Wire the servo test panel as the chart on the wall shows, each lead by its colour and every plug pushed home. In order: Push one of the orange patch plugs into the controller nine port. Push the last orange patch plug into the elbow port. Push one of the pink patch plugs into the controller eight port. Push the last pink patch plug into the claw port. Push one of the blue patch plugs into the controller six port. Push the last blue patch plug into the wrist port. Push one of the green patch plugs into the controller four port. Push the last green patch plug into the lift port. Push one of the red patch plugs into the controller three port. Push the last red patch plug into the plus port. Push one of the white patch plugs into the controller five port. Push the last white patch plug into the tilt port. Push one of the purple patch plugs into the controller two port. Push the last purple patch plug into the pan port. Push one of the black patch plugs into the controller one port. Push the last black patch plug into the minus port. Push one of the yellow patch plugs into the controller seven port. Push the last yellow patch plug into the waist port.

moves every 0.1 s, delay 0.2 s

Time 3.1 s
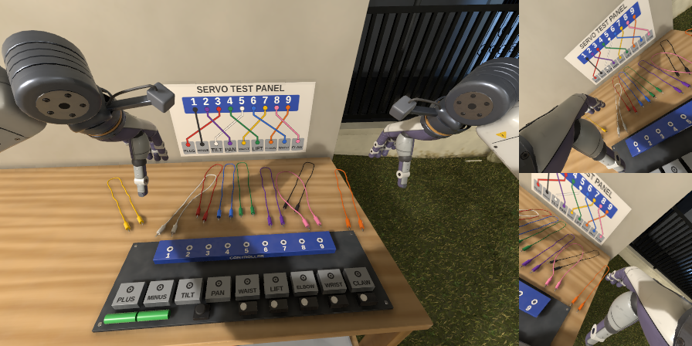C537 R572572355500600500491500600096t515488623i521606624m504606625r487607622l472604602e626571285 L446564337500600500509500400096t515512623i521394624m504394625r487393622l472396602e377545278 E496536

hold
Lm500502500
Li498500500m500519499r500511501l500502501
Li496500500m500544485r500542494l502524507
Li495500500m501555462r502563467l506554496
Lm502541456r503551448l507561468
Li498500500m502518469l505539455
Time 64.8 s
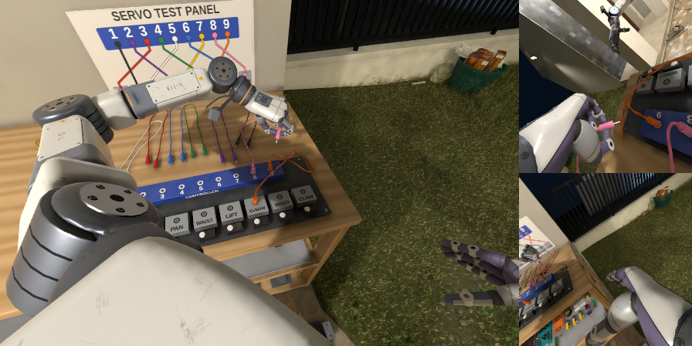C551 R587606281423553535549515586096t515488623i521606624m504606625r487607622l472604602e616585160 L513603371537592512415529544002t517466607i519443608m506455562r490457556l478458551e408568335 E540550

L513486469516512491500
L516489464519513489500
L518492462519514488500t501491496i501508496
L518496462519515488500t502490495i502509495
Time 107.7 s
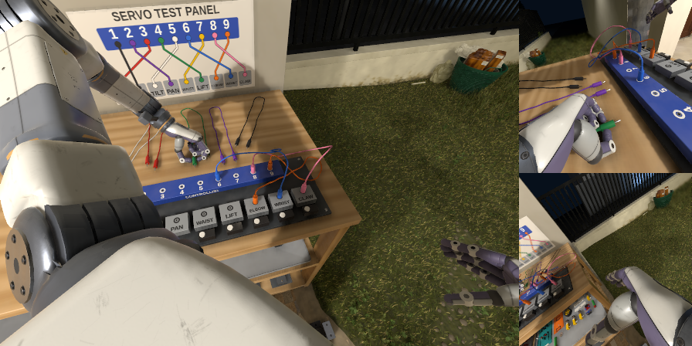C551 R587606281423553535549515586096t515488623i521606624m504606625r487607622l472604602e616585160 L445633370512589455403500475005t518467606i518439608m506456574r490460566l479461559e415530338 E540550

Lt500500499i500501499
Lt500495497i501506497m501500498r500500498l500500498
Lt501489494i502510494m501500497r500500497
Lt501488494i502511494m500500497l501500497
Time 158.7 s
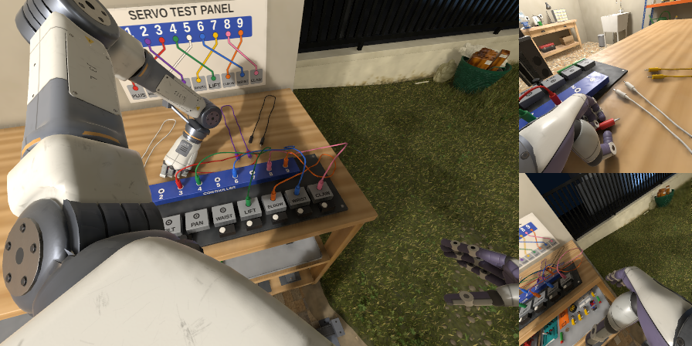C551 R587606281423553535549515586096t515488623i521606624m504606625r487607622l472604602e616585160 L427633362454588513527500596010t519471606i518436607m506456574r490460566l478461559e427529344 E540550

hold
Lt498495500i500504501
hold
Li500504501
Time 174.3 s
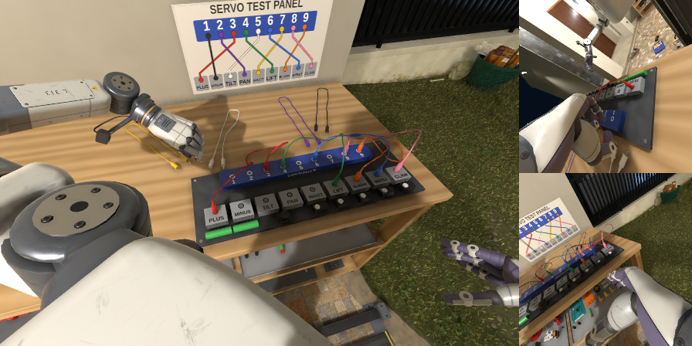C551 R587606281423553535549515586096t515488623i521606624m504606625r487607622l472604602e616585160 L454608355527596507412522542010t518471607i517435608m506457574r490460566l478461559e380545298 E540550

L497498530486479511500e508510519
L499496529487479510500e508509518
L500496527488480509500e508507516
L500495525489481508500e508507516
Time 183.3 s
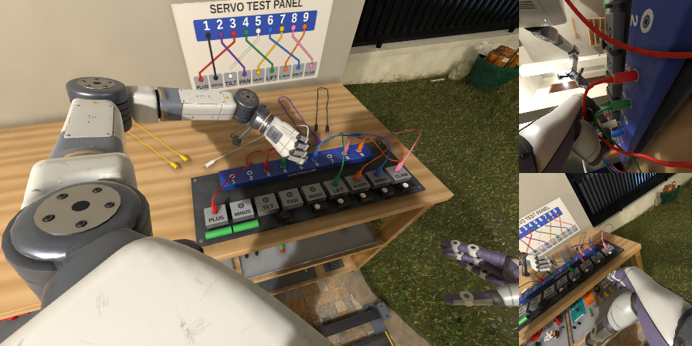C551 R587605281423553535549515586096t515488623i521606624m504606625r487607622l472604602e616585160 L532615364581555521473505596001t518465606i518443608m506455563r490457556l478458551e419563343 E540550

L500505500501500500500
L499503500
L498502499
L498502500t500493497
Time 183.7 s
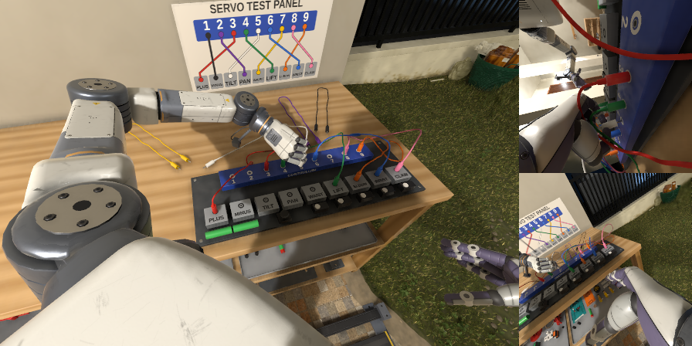C551 R587605281423553535549515586096t515488623i521606624m504606625r487607622l472604602e616585160 L531617364581554522473502596001t518465606i518443608m506455563r490457556l478458551e419564343 E540550

L498503500t501492496i502509495
Lt501490496i502510495
Lt501489495i502511494
Lt501488494i502512493
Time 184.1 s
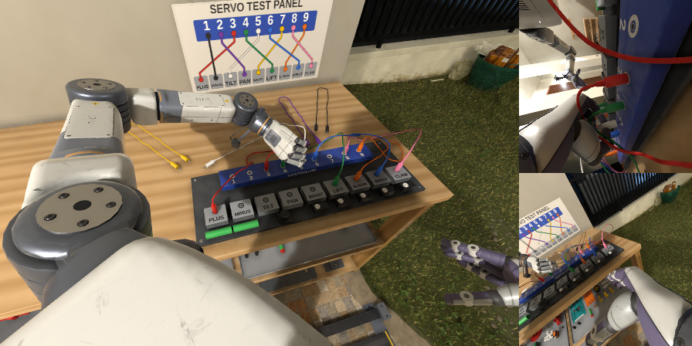C551 R587605281423553535549515586096t515488623i521606624m504606625r487607622l472604602e616585160 L531617364581554522473502596001t517465606i519443608m506455563r490457556l478458551e419564343 E540550

Lt502486493i503514492
hold
hold
hold
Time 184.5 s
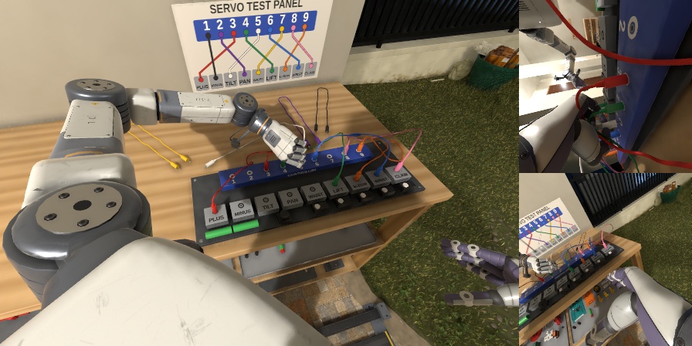C551 R587605281423553535549515586096t515488623i521606624m504606625r487607622l472604602e616585160 L531617364581554522473502596000t517464606i519443608m506455563r490457556l478458551e419564343 E540550

L500503501
L500505502t503483490i504517489
L499507502t503482490
L499509502i504518488
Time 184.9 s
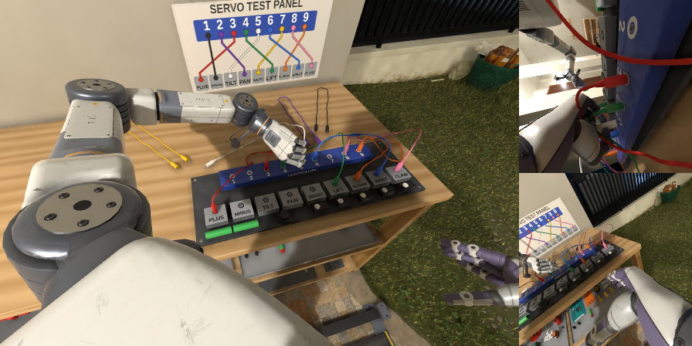C551 R587605281423553535549515586096t515488623i521606624m504606625r487607622l472604602e616585160 L531617364581554522473502596000t517464606i518443608m506455563r490457556l478458551e419564343 E540550

L499508502
L499509502
L498510502
L498511502
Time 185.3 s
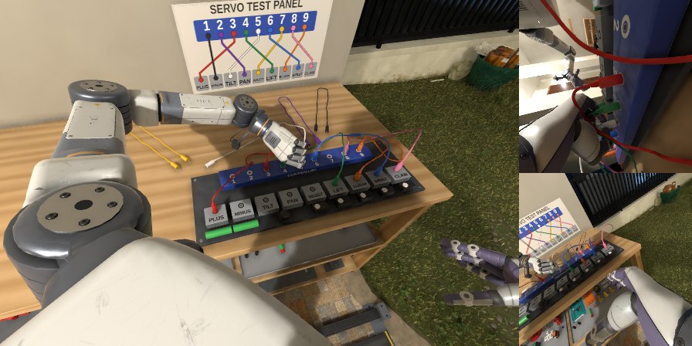C551 R587605281423553535549515586096t515488623i521606624m504606625r487607622l472604602e616585161 L531619365581554522473502596000t517464606i518442608m506455563r490457556l478458551e420565343 E540550

L498511502
L499508502
L499508502500500501500
L499507502
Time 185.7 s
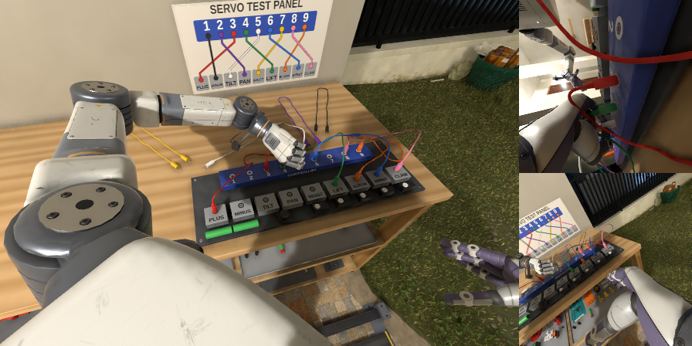C551 R587605281423553535549515586096t515488623i521606624m504606625r487607622l472604602e616585161 L531620365581554522473502596000t517464606i518442608m506455563r490457556l478458551e420565343 E540550

L499504502
L499501501
hold
hold
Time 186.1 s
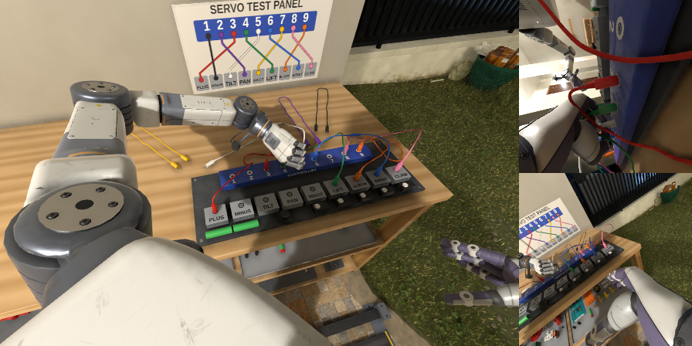C551 R587606281423553535549515586096t515488623i521606624m504606625r487607622l472604602e616585160 L531620364581555522473502596000t517464606i518442608m506455563r490457556l478458551e420565343 E540550

hold
Lt503485491i504516490r500500501
Lt502493496i502507495m500501504r500500503l501502502
Lt501503500i500497499m500500506r500502508l500501504
Lt500507501i499493499m500502508r500501506l501502505
Lt500508502i499493500m500501507l500501504
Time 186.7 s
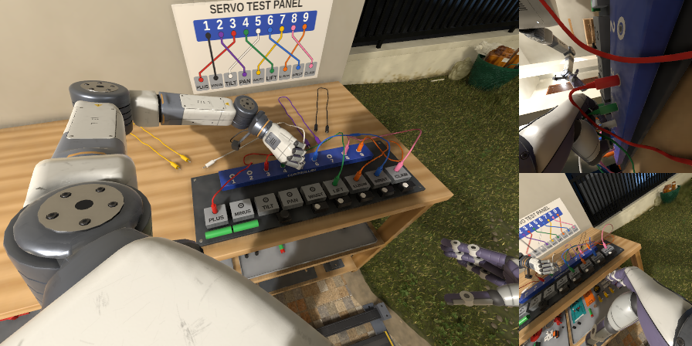C551 R587605281423553535549515586096t515488623i521606624m504606625r487607622l472604602e616585160 L531620364581554522473502596000t517464606i519442608m506456565r490458558l478459552e420565343 E540550

L500500500t500506501i499494500m500500505r500500502l500500502
Lt500502500i500498500r500500502l500500502
Lt500500499r500500502
L498499499i500501500l500500502
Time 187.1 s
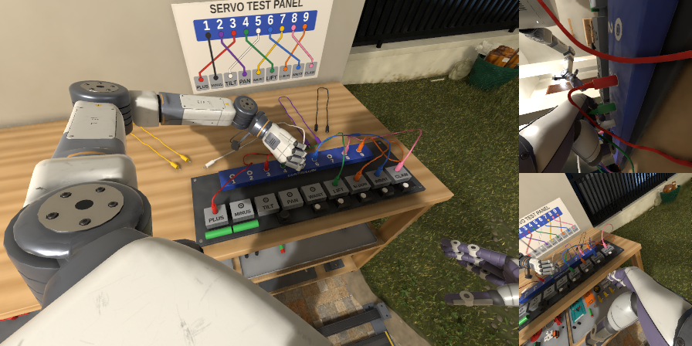C551 R587605281423553535549515586096t515488623i521606624m504606625r487607622l472604602e616585160 L530620364581555522473502596012t517472607i517434607m506457574r490459564l478460557e420565343 E540550

L493497499t500499500r500501501l501500502
L492490498
L495481499r500501501
L497471500497498504500
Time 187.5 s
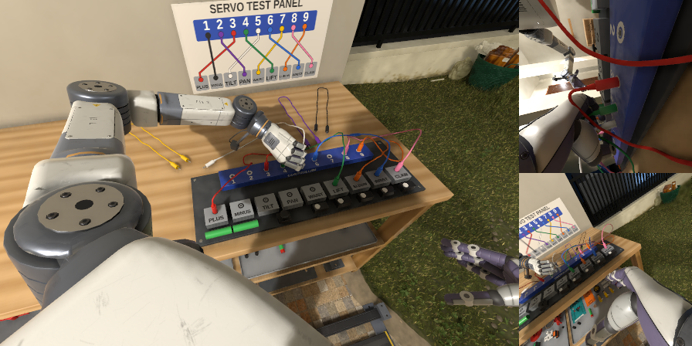C551 R587605281423553535549515586096t515488623i521606624m504606625r487607622l472604602e616585160 L528618364581555522473502596011t517471606i518435607m506456574r490460566l479461559e417564342 E540550

L496462502494495511500
L487459505491493516500
L472460511488491520500
L458471515487490522500
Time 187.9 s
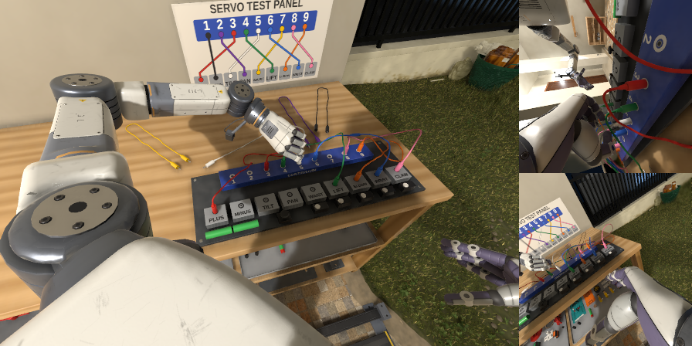C551 R587605281423553535549515586096t515488623i521606624m504606625r487607622l472604602e616585160 L526606364574564522468505595010t517471607i518435607m506456574r490460566l479461560e415558341 E540550

L449485519487490522500
L445496520486490522500
Re500499500 L444500521486489523500e493492495
L444501520487490523500
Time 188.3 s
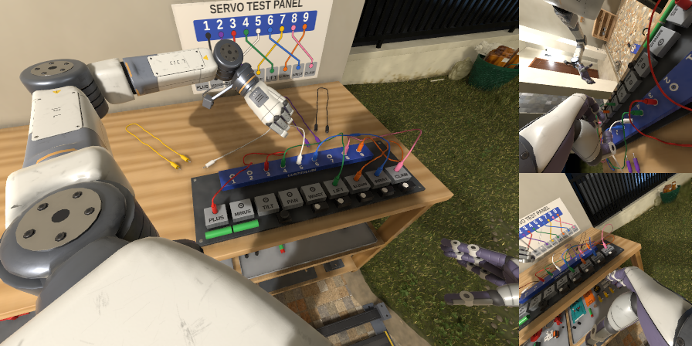C551 R587605281423553535549515586096t515488623i521606624m504606625r487607622l472604602e616585160 L507597370549586516453510588010t517471607i518435607m506456574r490460566l479461560e410553338 E540550

L444500520487490523500
L444502520487490523500
L444504521487490523500
L449511519487491522500
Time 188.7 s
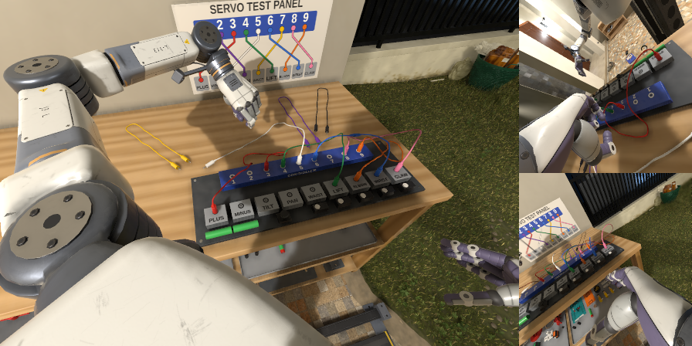C551 R587606281423553535549515586096t515488623i521606624m504606625r487607622l472604602e616585160 L479598378513599501435508576010t517471607i518435607m506456574r490460566l479461560e409551337 E540550

L459519515488492520500
L472525510491494515500
L486526505495496510500
L496520502498498506500
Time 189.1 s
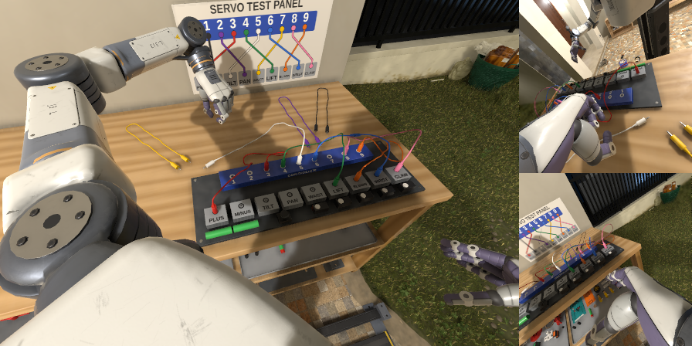C551 R587606281423553535549515586096t515488623i521606624m504606625r487607622l472604602e616585160 L461603383490598485426502567010t517471607i518435607m506456574r490460566l479461560e413552340 E540550

L499510500
L500503500
hold
hold
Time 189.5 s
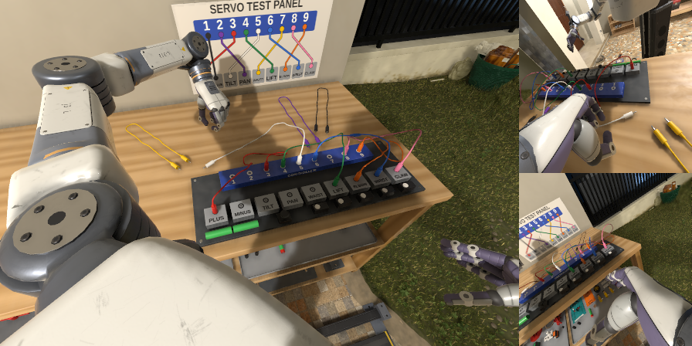C551 R587606281423553535549515586096t515488623i521606624m504606625r487607622l472604602e616585160 L459609384483597482424499565010t517471607i518435607m506456574r490460566l479461560e415553341 E540550

hold
L493505489497502502500
L487512478494504506500
L488526471491505509500
L494537470490506510500e504507503
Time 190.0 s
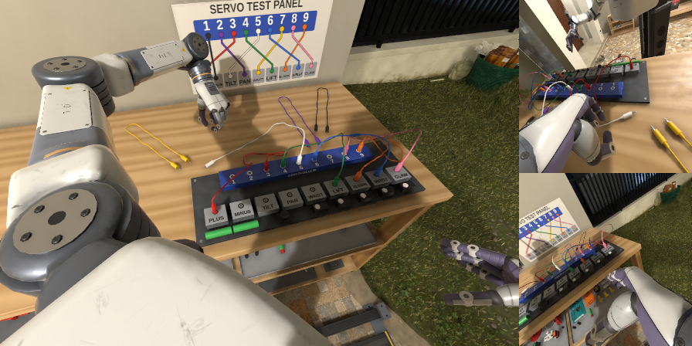C551 R587606281423553535549515586096t515488623i521606624m504606625r487607622l472604602e616585160 L457611381481596479425499567010t517471607i518435607m506456574r490460566l479461560e413554340 E540550

L503541476491505508500e511507506
L509537483494504506500
L509529490497502503500
L506521493
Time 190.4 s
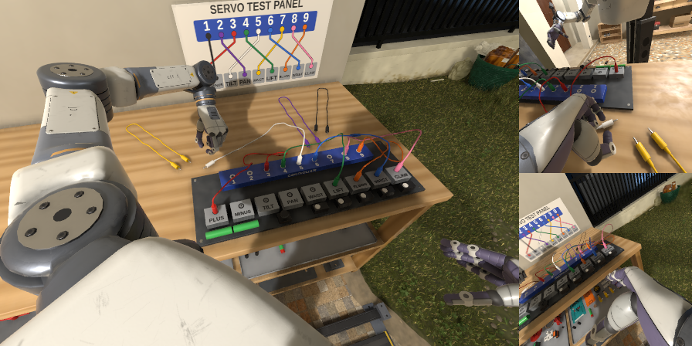C551 R587606281423553535549515586096t515488623i521606624m504606625r487607622l472604602e616586160 L456627369466589469431499572010t517471607i518435607m506456574r490460566l479461560e417558342 E540550

L504514495
L503509496
L502505498
Li500500501
